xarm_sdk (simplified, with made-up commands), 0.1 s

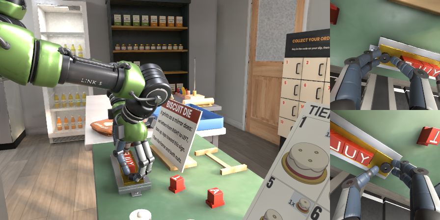R 330 -23 44, 0 0 -100, 73 -68 0, 27, tips 0 -23 145, 12 22 146, -12 22 146. L 299 151 44, 0 0 -100, 36 -93 0, 20, tips 0 20 143, 12 -16 146, -12 -18 146. Base. Camera 344 -605 328, 12 97 -21, 99 -12 -2
right.set_servo_cartesian([329.5, -23.2, 44.2, 179.9, -0.2, 46.9])
right.set_gripper_position(184)
right.move_thumb(0.0, -22.6, 145.5)
right.move_index(11.5, 21.9, 146.5)
right.move_middle(-11.5, 21.8, 146.4)
left.set_servo_cartesian([299.1, 150.9, 44.1, 179.9, 0.3, 21.2])
left.set_gripper_position(135)
left.move_thumb(0.0, 20.0, 143.2)
left.move_index(11.5, -16.3, 146.1)
left.move_middle(-11.5, -18.1, 146.0)
base.move(0.0, 0.0, 0.0)

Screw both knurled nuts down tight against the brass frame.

right.set_servo_cartesian([329.2, -23.3, 42.8, 180.1, -0.1, 50.2])
right.set_gripper_position(182)
right.move_thumb(0.0, -23.0, 145.8)
right.move_index(11.5, 22.2, 146.4)
right.move_middle(-11.5, 21.5, 146.3)
left.set_servo_cartesian([299.7, 151.2, 42.9, 180.1, -0.1, 24.4])
left.set_gripper_position(131)
left.move_thumb(0.0, 20.1, 143.8)
left.move_index(11.5, -15.6, 145.9)
left.move_middle(-11.5, -18.2, 146.0)
base.move(-0.1, 0.0, 0.0)
